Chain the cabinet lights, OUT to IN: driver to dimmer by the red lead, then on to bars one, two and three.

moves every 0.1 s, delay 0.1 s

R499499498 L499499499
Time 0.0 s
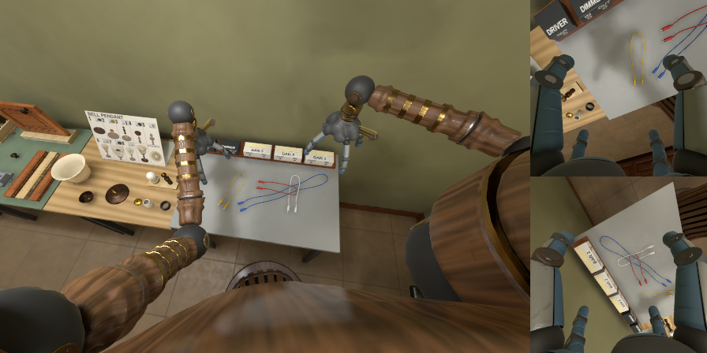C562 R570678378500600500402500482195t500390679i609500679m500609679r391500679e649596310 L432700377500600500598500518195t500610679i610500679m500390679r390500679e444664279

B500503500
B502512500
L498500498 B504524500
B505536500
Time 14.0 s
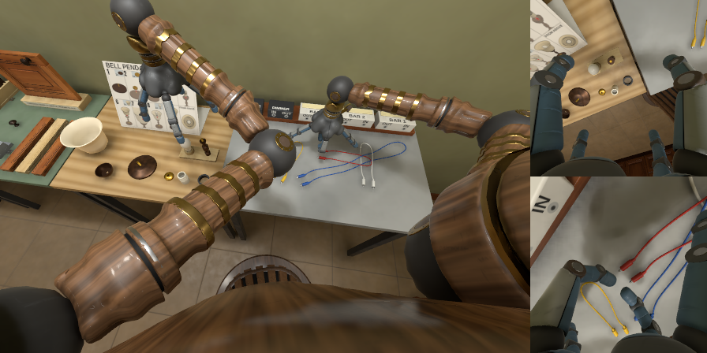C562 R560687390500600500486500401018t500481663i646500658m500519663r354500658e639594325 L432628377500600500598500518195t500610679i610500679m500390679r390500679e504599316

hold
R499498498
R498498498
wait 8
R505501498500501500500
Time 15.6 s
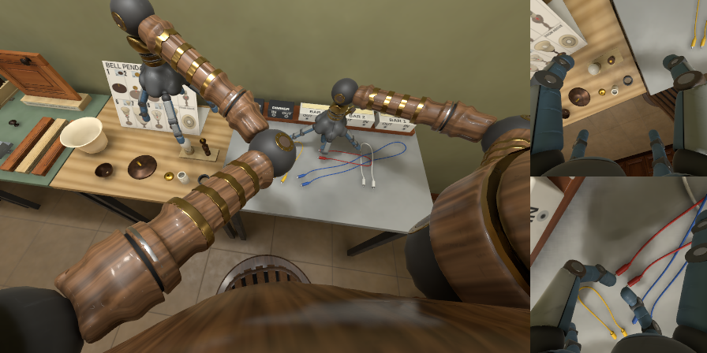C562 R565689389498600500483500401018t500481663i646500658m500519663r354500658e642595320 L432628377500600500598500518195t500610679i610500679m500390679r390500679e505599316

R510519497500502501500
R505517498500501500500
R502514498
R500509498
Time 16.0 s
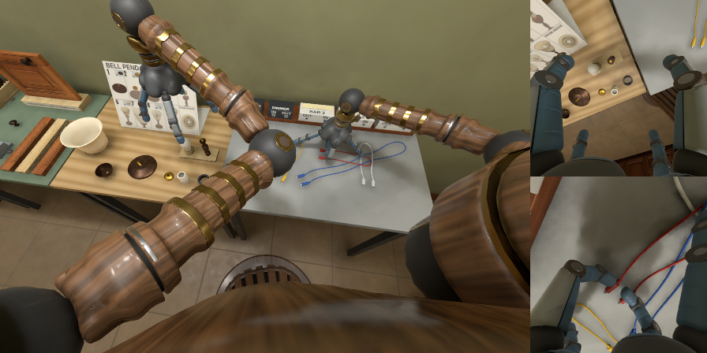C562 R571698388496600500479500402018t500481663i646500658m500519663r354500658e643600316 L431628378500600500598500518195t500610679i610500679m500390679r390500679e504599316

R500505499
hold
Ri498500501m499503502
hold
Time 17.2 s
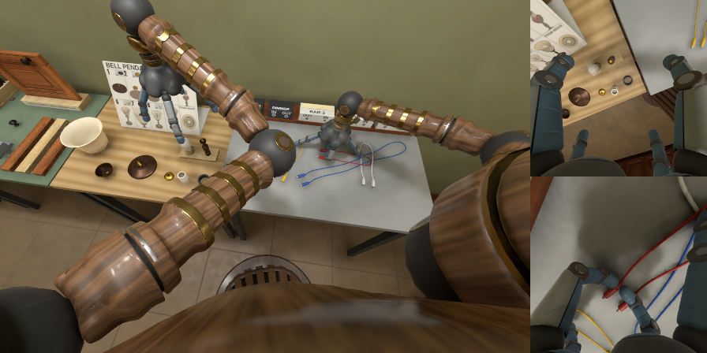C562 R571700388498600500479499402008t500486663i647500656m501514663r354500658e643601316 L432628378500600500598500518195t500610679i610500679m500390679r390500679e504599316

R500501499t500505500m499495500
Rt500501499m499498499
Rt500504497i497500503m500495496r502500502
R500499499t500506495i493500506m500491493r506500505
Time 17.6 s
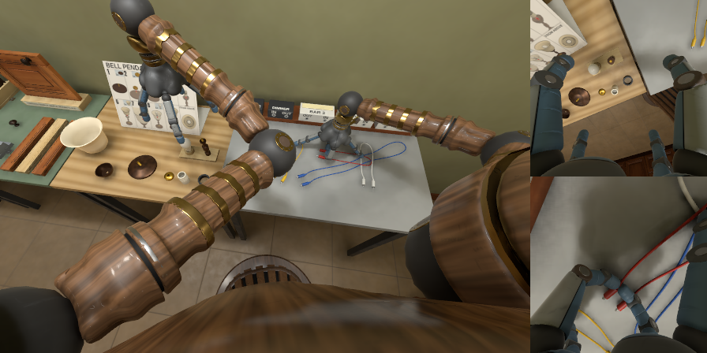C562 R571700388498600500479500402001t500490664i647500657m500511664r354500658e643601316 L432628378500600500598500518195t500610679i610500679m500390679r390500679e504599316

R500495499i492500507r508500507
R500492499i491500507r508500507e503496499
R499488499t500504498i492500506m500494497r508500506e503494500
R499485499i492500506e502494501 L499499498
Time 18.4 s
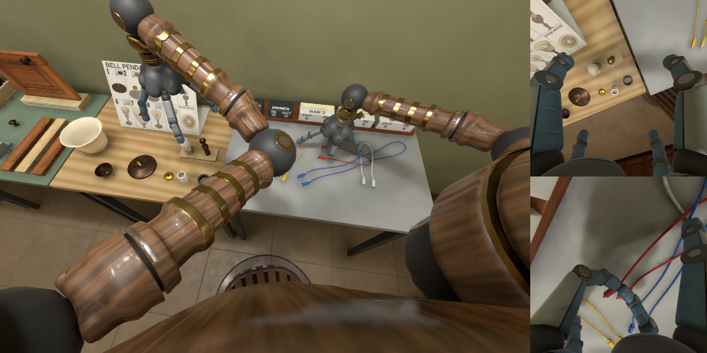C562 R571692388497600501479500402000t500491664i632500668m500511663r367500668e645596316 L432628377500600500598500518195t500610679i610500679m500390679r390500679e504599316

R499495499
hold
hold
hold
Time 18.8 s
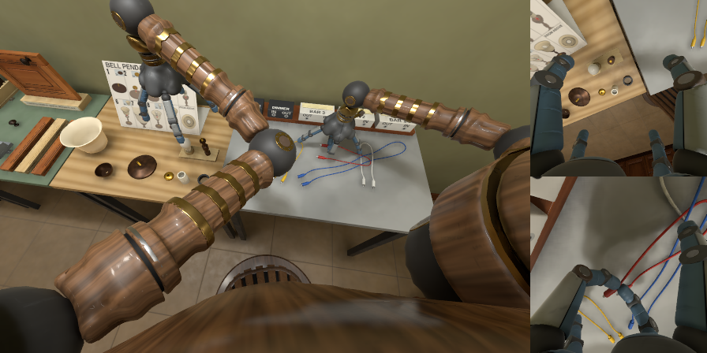C562 R571690388496600501479500402000t500491663i629500670m500510664r369500669e645595316 L432628377500600500598500518195t500610679i610500679m500390679r390500679e504599316

R497494499500502500500m500496497
R491487501500505500500i501500499
R478482504501509501500i502500499r500500499
R465480506501513502500r499500499
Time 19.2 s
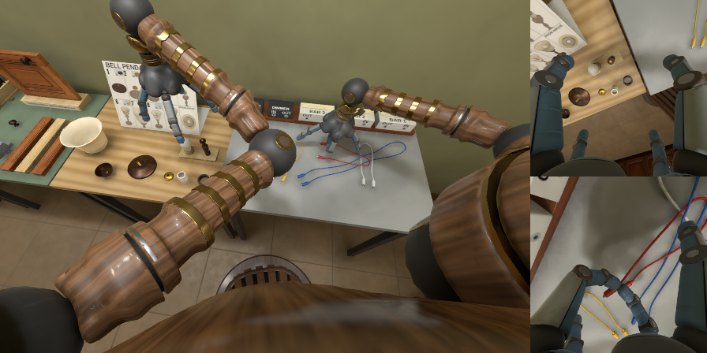C562 R568686389496600501474500403000t500491663i629500670m500510664r369500669e645595316 L432628377500600500598500518195t500610679i610500679m500390679r390500679e504599316

R453481509501519502500e478505525
R444483511501524503500e471508530
R441487512502527503500m500495497r501500501
R441491512502528503500i499500500m500495496r503500502
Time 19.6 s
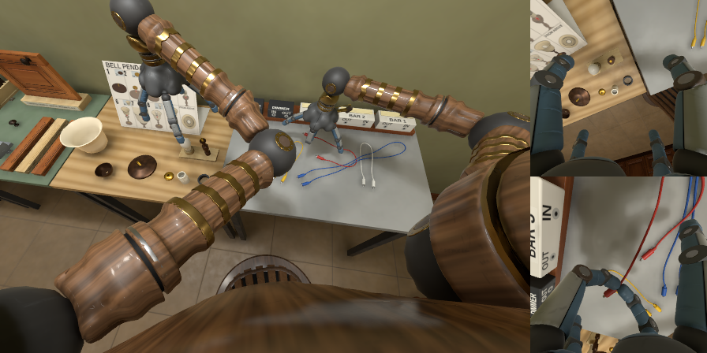C562 R547679394493600504445500416000t500491663i631500669m500510664r368500668e636596326 L432628377500600500598500518195t500610679i610500679m500390679r390500679e504599316

R440493512503530503500r504500502
R440495513504531503500i498500501r504500502
R440497514504531502500i496500502e452514527
R440499516504530502500r502500501e448511527
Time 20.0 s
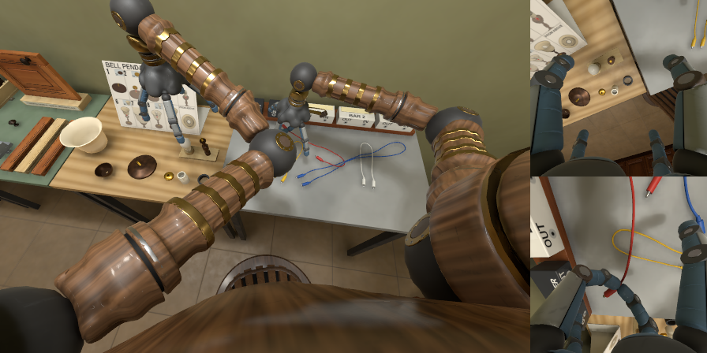C562 R522676400493599511414500449000t500491663i629500670m500510663r373500671e619604338 L432628377500600500598500518195t500610679i610500679m500390679r390500679e505599316

R441501518505529501500e443510526
R444502521505528501500e441508523
R450502526504525501500
R458502532504521500500
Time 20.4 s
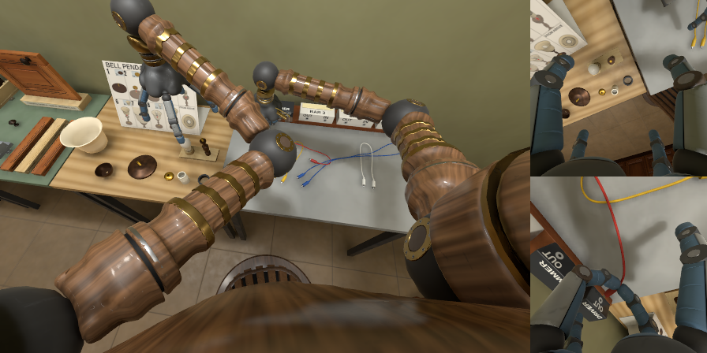C562 R500677408498598518401500485000t500491663i626500671m500510663r374500671e595608349 L432628377500600500598500518195t500610679i610500679m500390679r390500679e505599315

R468504532504516500500
R476507529503512500500
R485512521502507500500
R492514513
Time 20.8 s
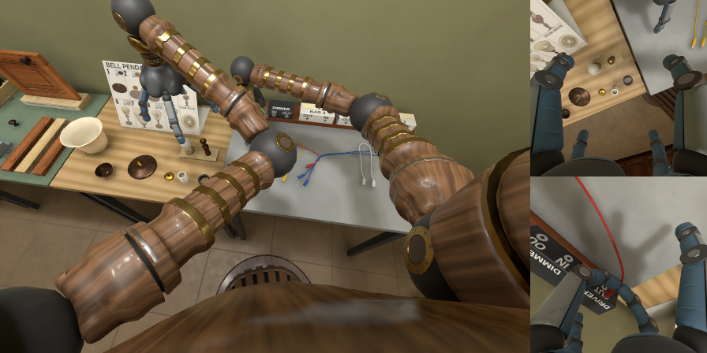C562 R484681422503598521401501513000t500491663i626500671m501510663r374500671e574608355 L432628377500600500598500518195t500610679i610500679m500390679r390500679e506599315

R497512506
R499508502e497501500
R500504499i501500500m499496497r499500500
Ri503500499r498500499
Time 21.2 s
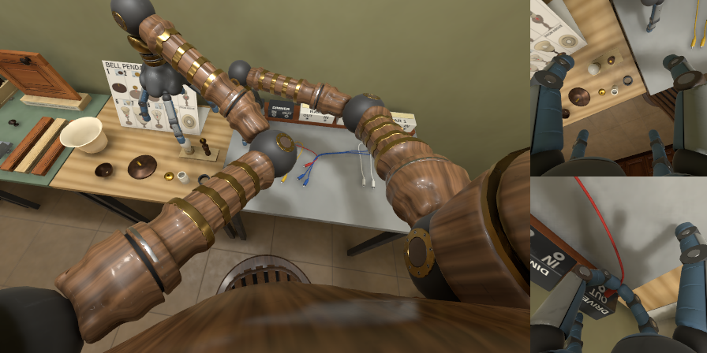C562 R483685425504598522401501514000t500491663i626500671m500510663r374500671e569609355 L432628377500600500598500518195t500610679i610500679m500390679r390500679e505599315

Ri503500498r497500498
Ri503500498r497500498
Rr497500498
hold
hold
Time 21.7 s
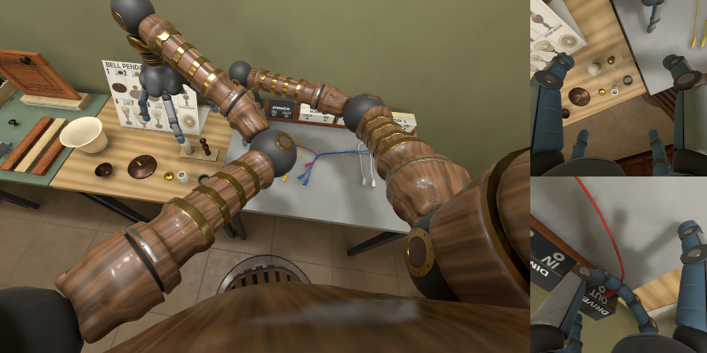C562 R483685425503598522401500514000t500491663i630500669m500510663r370500669e570609355 L432628377500600500598500518195t500610679i610500679m500390679r390500679e505599315

R500501501500502501500
R500504502
R501506502497502501500
R501506501495501501500
R501505500494500501500i502500499m500496498r499500499
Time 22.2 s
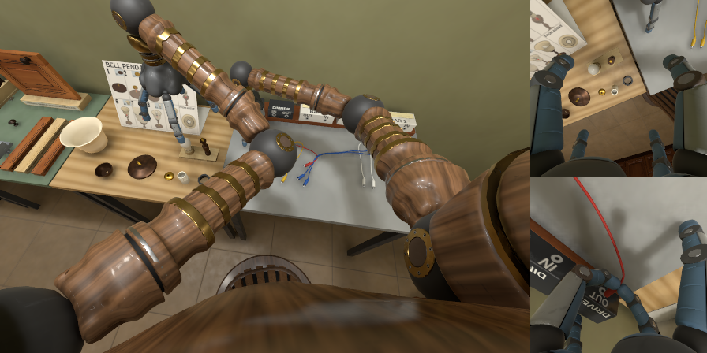C562 R483687426503598521401499515000t500491663i630500669m500510663r370500669e569609355 L432628377500600500598500518195t500610679i610500679m500390679r390500679e505599315

R501504499494500501500
R500502499496500500500i502500499r499500500
R500501498497500500500t500502498
R499500499i501500499
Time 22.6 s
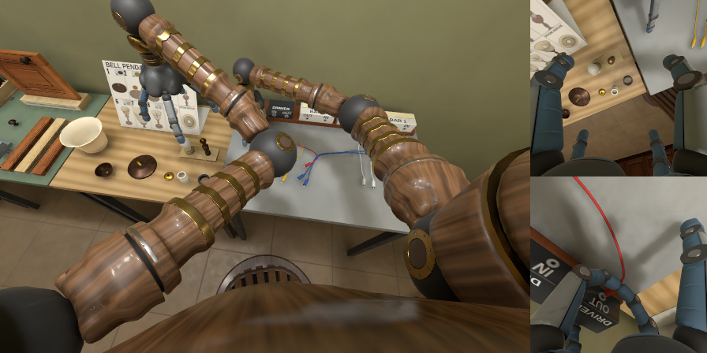C562 R484689426502599512401500516000t500491663i632500668m500510664r365500666e566609355 L432628377500600500598500518195t500610679i610500679m500390679r390500679e505599315

Rm500497497
R500500500
R500500501
R500500502
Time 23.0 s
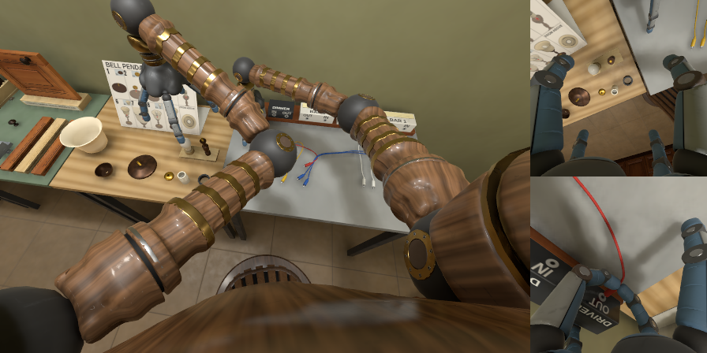C562 R484689427501599511401500516000t500491663i633500667m500510663r364500665e566609355 L432628377500600500598500518195t500610679i610500679m500390679r390500679e505599315

R500499502
R500498502
R500498503
hold
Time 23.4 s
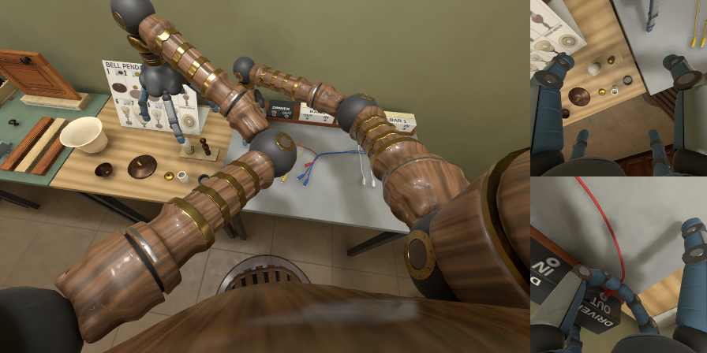C562 R484690428501599511401500516000t500491663i633500667m501510663r365500666e565609356 L432628377500600500598500518195t500610679i610500679m500390679r390500679e505599315

R500499503
hold
hold
hold
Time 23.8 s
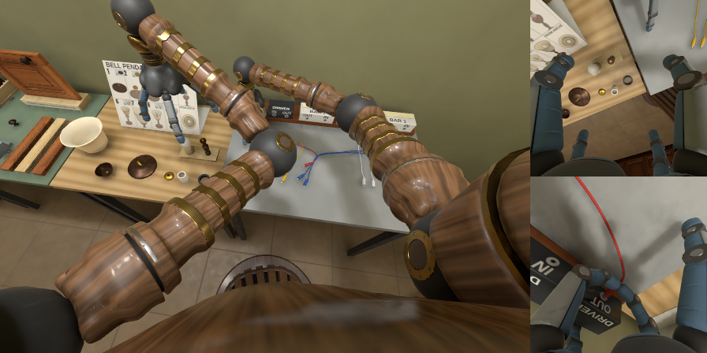C562 R484690428501599511401500516000t500491663i633500667m501510663r365500666e564609356 L432628377500600500598500518195t500610679i610500679m500390679r390500679e505599315

R501498503502499500500t500504497i499500501m499494496r502500501
R501498505504499499500t500505497i493500504m499493496r505500504
R501497505504499499500i492500505r508500505
R501497506504499500500i492500505r508500505
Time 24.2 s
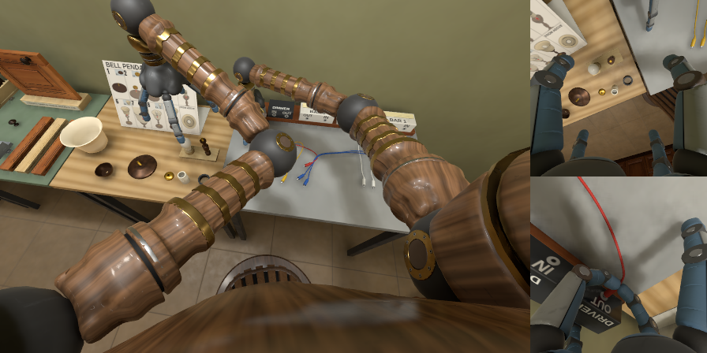C562 R484690428502599513401500515000t500491663i632500668m501510663r366500667e565609356 L432628377500600500598500518195t500610679i610500679m500390679r390500679e505599316

R501497508i492500505r505500503
R502497510i491500504r507500504
R502496510r508500504
R501496509501500499500
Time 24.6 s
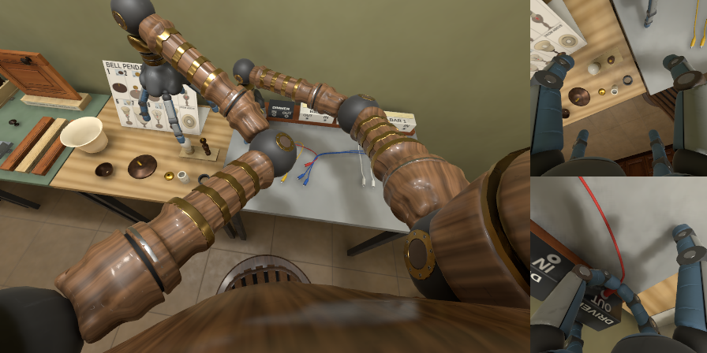C562 R484690430502599516401499515000t500490664i622500674m501510664r372500671e566609356 L432628378500600500598500518195t500610679i610500679m500390679r390500679e505599316

R501497508i498500501r507500503
R501499508i498500501r508500504
hold
R501500507
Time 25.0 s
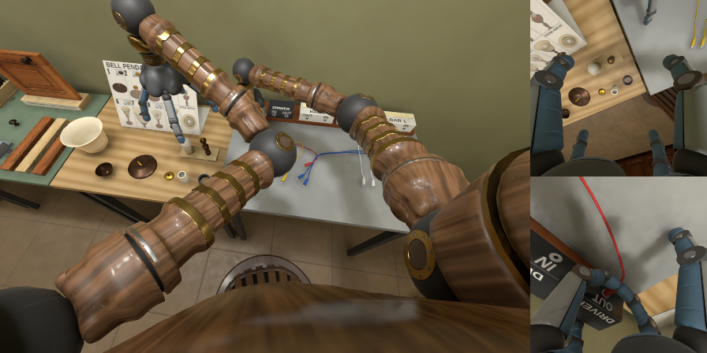C562 R484690430502599515401500515000t500490664i617500676m501509663r377500673e565609356 L432628378500600500598500518195t500610679i610500679m500390679r390500679e505599316

R501499505
R501498501
R500498499
R500498498e500497501
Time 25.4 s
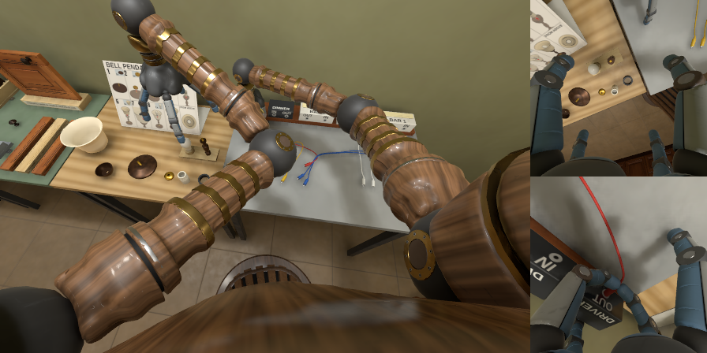C562 R484690430502599516401500515000t500490664i616500677m500510664r378500674e566609356 L432628378500600500598500518195t500610679i610500679m500390679r390500679e505599316

R500498497
hold
R499498498i501500500r505500503
hold
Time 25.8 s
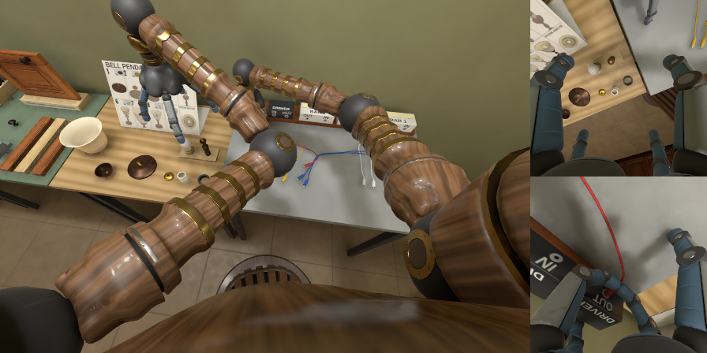C562 R484689429502599516401500515000t500491664i616500677m500510664r378500674e566609355 L432628377500600500598500518195t500610679i610500679m500390679r390500679e505599315

Rm500493495r506500503
Ri499500500
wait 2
Rt500504496i503500499m500494495r503500502
Rt500498498i515500493m500500497r494500497
Rt500492499i519500490m500507499r481500488
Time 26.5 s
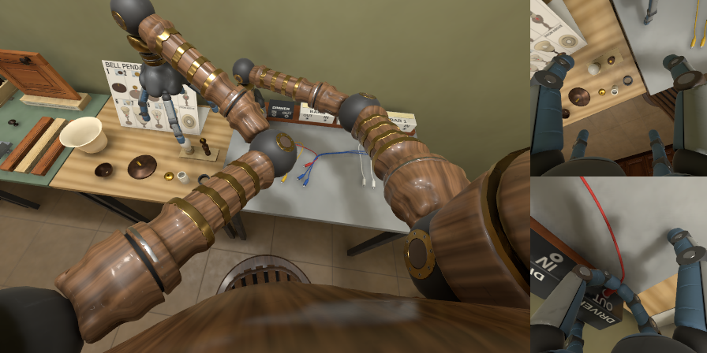C562 R484689429502599516401500515000t500491664i617500676m500510664r377500674e566608355 L432628377500600500598500518195t500610679i610500679m500390679r390500679e505599315

Rt500491500i522500486m500509500r481500487
Rt500492501i516500489m500510501r484500488
Ri513500490m500505500r491500492
Rm500502500
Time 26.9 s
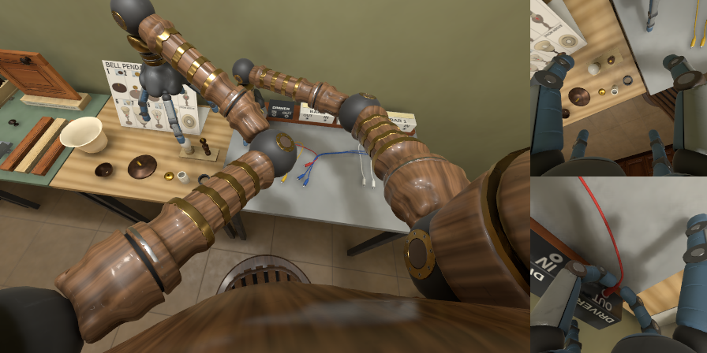C562 R484689429502599516401500515017t500481663i641500662m500518663r358500661e566609355 L432628377500600500598500518195t500610679i610500679m500390679r390500679e505599315

hold
hold
hold
R499497499
R499495499
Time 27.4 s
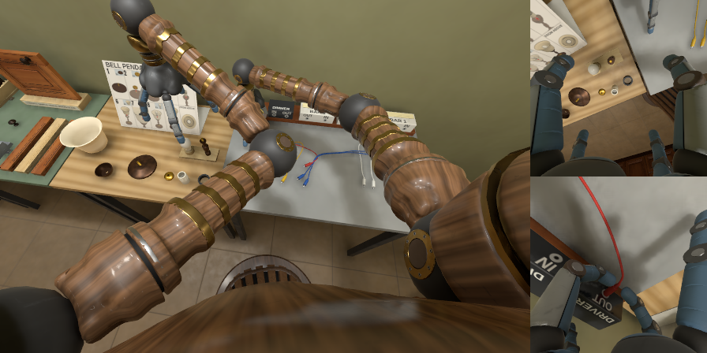C562 R484689429502599516401500515019t500481663i646500658m500519663r354500657e566609355 L432628377500600500598500518195t500610679i610500679m500390679r390500679e505599315

R499491498
R500486496
R500479494
R499474492
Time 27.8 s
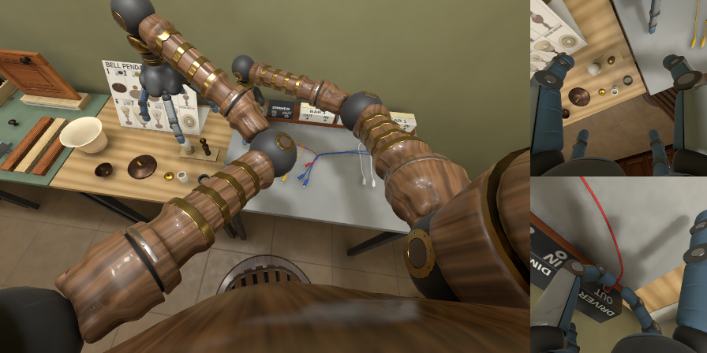C562 R484685428502599517401500515019t500480663i646500658m500519663r354500657e567608356 L432628377500600500598500518195t500610679i610500679m500390679r390500679e505599315

R499475490500497500500
R501481486499493500500
R510486478499486500500e522495499
R522487466498475500500
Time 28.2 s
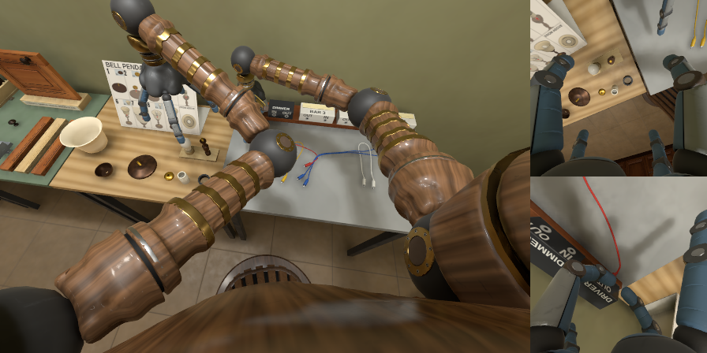C562 R484676424501599517400500510019t500480663i646500658m500519663r354500657e572605356 L432628377500600500598500518195t500610679i610500679m500390679r390500679e505599315

R534489459497465499500
R540493456496458499500
R541497457496455498500e552494484
R540501460496453498500e547489484
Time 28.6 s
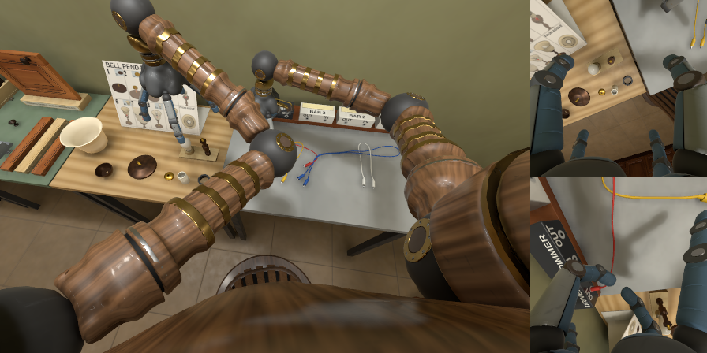C562 R499672406494599512411500454019t500480663i646500658m500519663r354500657e593605351 L432628377500600500598500518195t500610679i610500679m500390679r390500679e505599315

R539503462496452497500e542488484
R539505462496453496500e538488484
R540507462497453496500e536488483
R541509462498453496500e536486481
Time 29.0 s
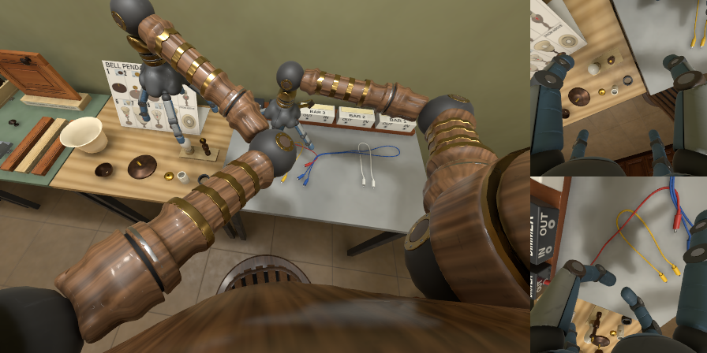C562 R514673391493600505455501411019t500480663i646500658m500519663r354500657e614600344 L432628377500600500598500518195t500610679i610500679m500390679r390500679e505599315

R542512462498454496500e534486480
R542514461499457496500e532486479
R537516465500464497500
R530516472500472498500
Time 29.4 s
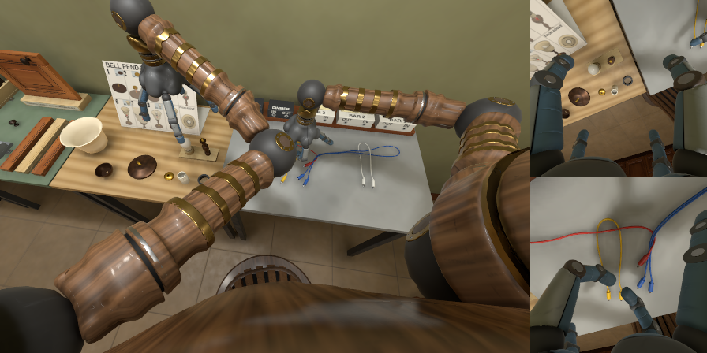C562 R533679375497600500522501403019t500480663i646500658m500519663r354500657e629594334 L432628377500600500598500518195t500610679i610500679m500390679r390500679e505599316

R521514480499481498500
R511511489499490498500
R504507495500495499500
R501503498
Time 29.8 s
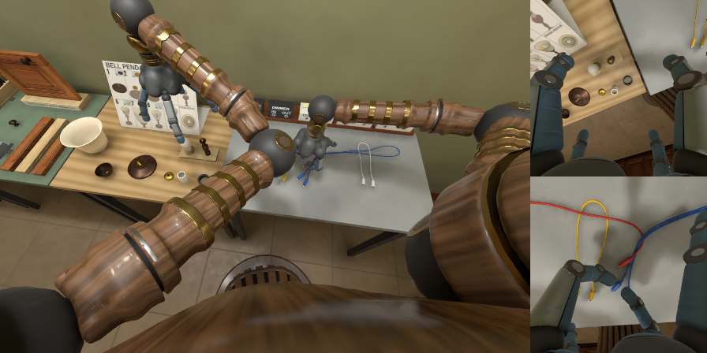C562 R543685366500600500552500415019t500480663i646500658m500519663r354500657e636591328 L432628378500600500598500518195t500610679i610500679m500390679r390500679e504599316

hold
hold
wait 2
R502505503500502500500t500498500m500503500
R505512506499505501500
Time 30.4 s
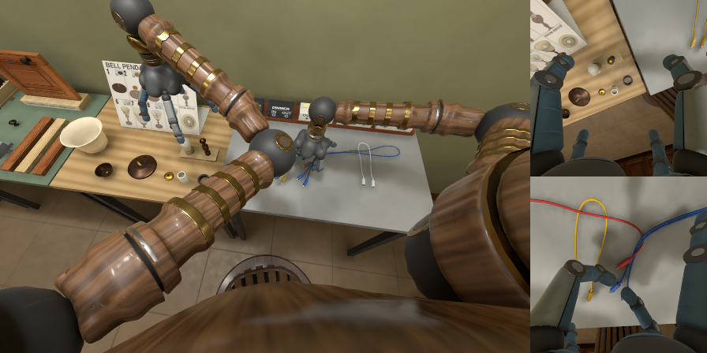C562 R543686366500600500553500415019t500480663i646500658m500519663r354500657e637592328 L432628377500600500598500518195t500610679i610500679m500390679r390500679e505599316

R505519506499508502500
R504523505499510502500
R502521502499507502500
R501516500
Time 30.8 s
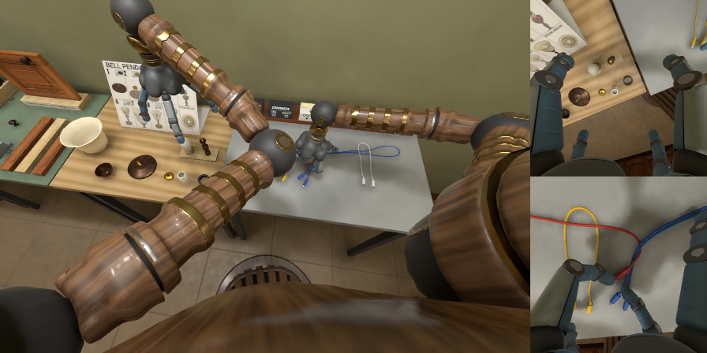C562 R545694369497600498543499410024t500479663i646500658m500522663r354500657e637597325 L432628377500600500598500518195t500610679i610500679m500390679r390500679e505599316

R500511499
R499506499
R499502499
hold
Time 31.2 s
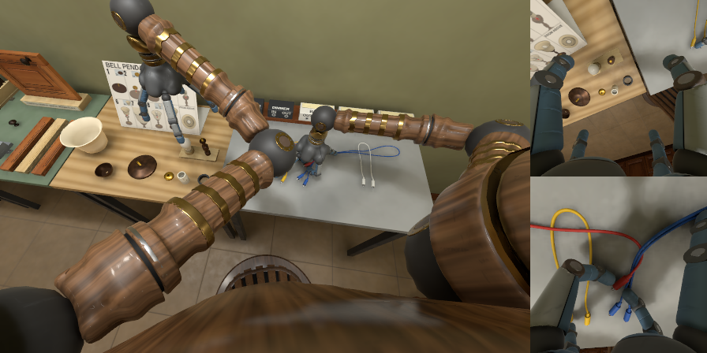C562 R546699369496600498541499409024t500479663i646500658m500522662r354500657e637600324 L432628377500600500598500518195t500610679i610500679m500390679r390500679e505599316

Rt500503499m499498501
Rt500505499m499496501
Rt500505500m500501501
Rt500505500m500502501
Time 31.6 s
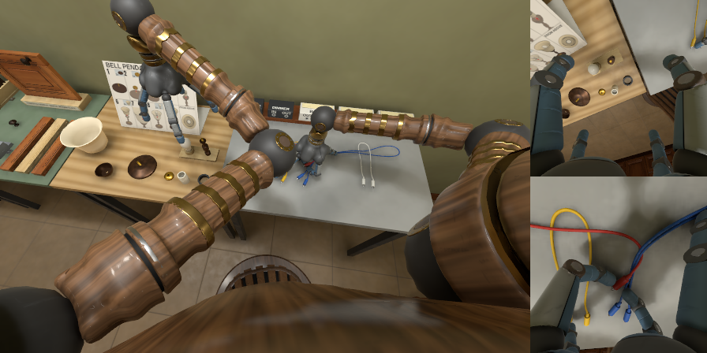C562 R546699369497600498541499409020t500481663i646500658m500521662r354500657e637600324 L432628378500600500598500518195t500610679i610500679m500390679r390500679e505599316

Rt500505500
R499501499t500505500
R499501499t500505500
Rt500500499m500500501
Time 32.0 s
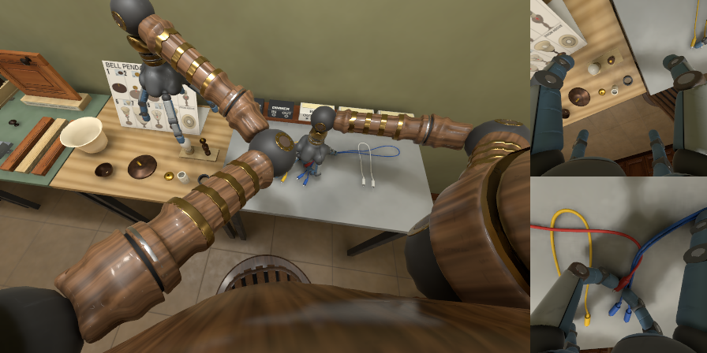C562 R546699369497600498541499409015t500487663i646500658m500521661r354500657e636600324 L432628378500600500598500518195t500610679i610500679m500390679r390500679e505599316

Rt500501498i498500501m500497499r503500503
Rt500503497i494500505m500493497r507500506
Ri490500508m500493497r508500506
Ri489500509r508500506
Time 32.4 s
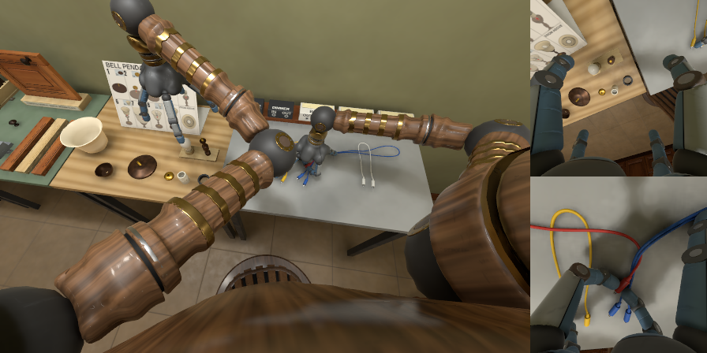C562 R546699370497600498541499409011t500489661i644500659m500520661r356500659e636600324 L432628378500600500598500518195t500610679i610500679m500390679r390500679e505599316

R498501498500500501500t500503498i488500509m500496498r508500506
Ri489499509m500496498r508500506
hold
Rt500503498i491499507r508499506
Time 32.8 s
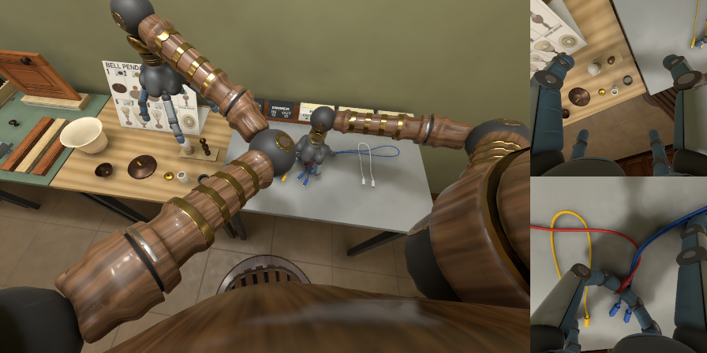C562 R546699370498600499541500409008t500490661i639501664m500518660r361501663e636600325 L432628378500600500598500518195t500610679i610500679m500390679r390500679e504599316

Rr508499505
Rr508499505
Rm500495498r508499505
R498499498500500501500r508499505
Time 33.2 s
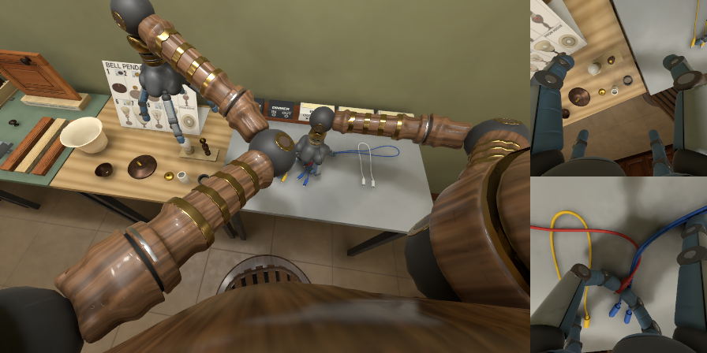C562 R546699370499600499541500409007t500490661i638500664m500518660r368501668e636600325 L432628378500600500598500518195t500610679i610500679m500390679r390500679e505599316

R498495498500500499500r508500505
R498490498500500499500t500504498i493500505m500495497r508500505
R498485499500499500500r508500505
R494485499500496500500r508500504
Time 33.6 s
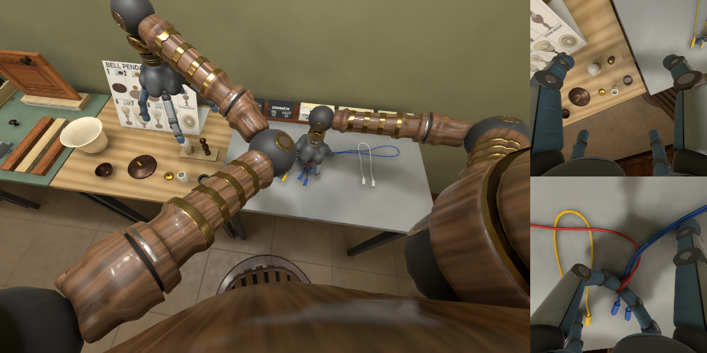C562 R545697369500600500541500409007t500490661i631500670m500517661r374500672e636599326 L432628378500600500598500518195t500610679i610500679m500390679r390500679e505599316

R487489499500493500500
R480494499500489500500
R476498499500486500500r504500501
R478502499500488500500
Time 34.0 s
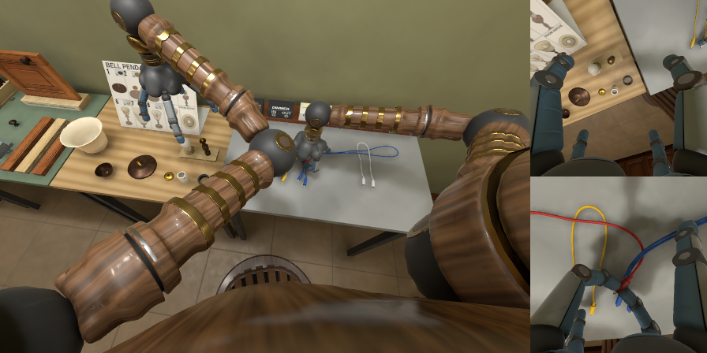C562 R541693370500600500550500413007t500491662i630500671m499517661r382500676e633596330 L432628377500600500598500518195t500610679i610500679m500390679r390500679e504599316

R484505500500491500500
R492510500500495501500
R498514499499498502500
R500512498
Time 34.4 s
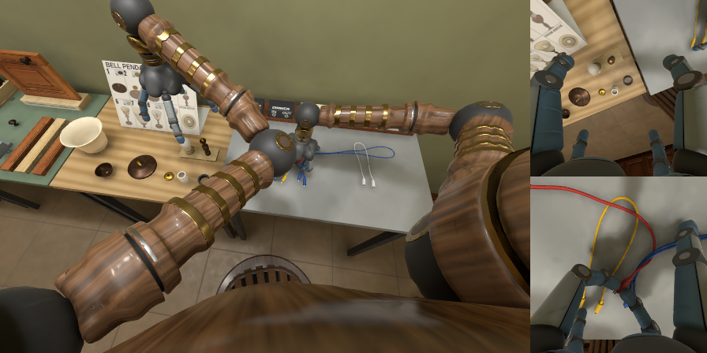C562 R534696370500600499562500421007t500491662i630500671m499517661r385500677e628597334 L432628377500600500598500518195t500610679i610500679m500390679r390500679e505599315

R500507498t500503498i501500499m501496498
R499507498t500501499i499500501m500499499
Rt500499500m500501500
R500506499t500498500i498500501m500501500
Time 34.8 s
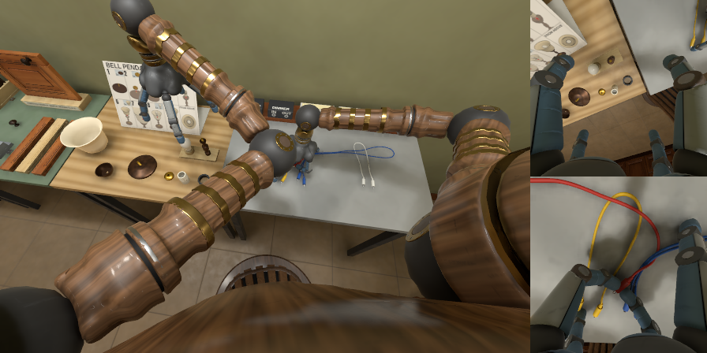C562 R534698370498600498562500422007t500491662i632500669m499517661r384500676e628599334 L432628378500600500598500518195t500610679i610500679m500390679r390500679e505599316

Rt500498500i498500501m500502500
Rt500497500m500503500
R500506498t500492500i499500501m500506500r496500498
Rt500491501i506500496m501504501r483500491
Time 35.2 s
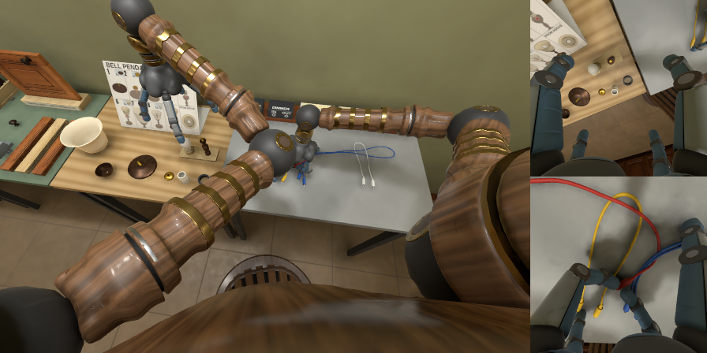C562 R534698370498600498562500422011t500488662i633500668m499519661r383500676e628599334 L432628378500600500598500518195t500610679i610500679m500390679r390500679e505599316

Rt500492501i511500492m501502502r479500488
Ri510500491m501499502r478500486
Ri508500493r484500488
Rt500497502i506500494r489500492
